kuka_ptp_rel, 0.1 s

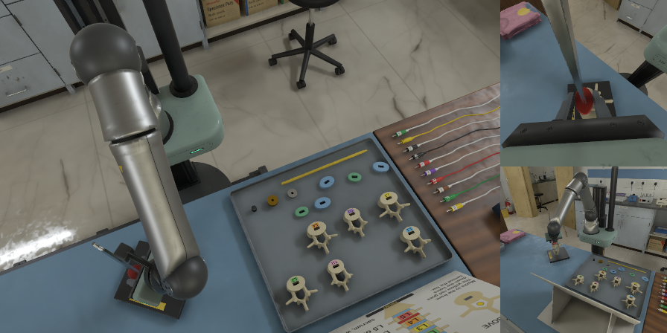R joints -12 32 -12 103 -26 76 142, 461 -96 140, -42 -53 -74, -78 62 0, 34. Torso joints 472. Base. Camera 732 114 904, -47 12 -87, 37 92 -7

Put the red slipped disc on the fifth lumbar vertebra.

PTP_REL {A1 0.03, A2 0.15, A3 0.00, A4 -0.06, A5 0.02, A6 -0.11, A7 0.02}
GRIP(24.4)
